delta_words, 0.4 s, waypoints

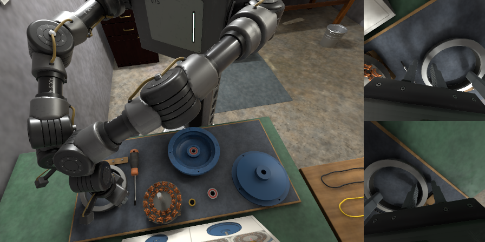R -362 635 219, 0 100 1, -87 0 50, 34. L -236 636 146, 0 100 0, -87 0 50, 34. Base. Camera 672, -3 81 58, 100 4 0

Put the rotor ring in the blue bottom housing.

R left 1 close 32 L up 1 tipaway 0 close 34
